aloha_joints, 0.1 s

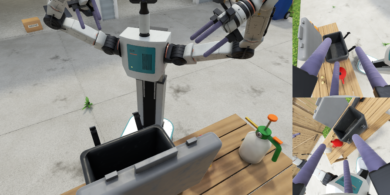R joints 147 57 98 109 95 97 -1, 423 -114 741, 54 53 -66, 67 -74 -6, 82. L joints 147 65 82 76 101 114 -57, 529 359 760, 41 -68 -60, -81 -58 11, 75. Torso joints 762. Camera 1172 374 1056, -71 -23 -66, -30 95 -1
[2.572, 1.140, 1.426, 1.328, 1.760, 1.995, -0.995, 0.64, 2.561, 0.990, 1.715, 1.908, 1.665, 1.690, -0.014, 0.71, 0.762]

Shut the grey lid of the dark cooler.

[2.541, 1.159, 1.415, 1.375, 1.707, 1.834, -0.923, 0.30, 2.508, 1.059, 1.691, 2.027, 1.632, 1.595, 0.106, 0.54, 0.762]
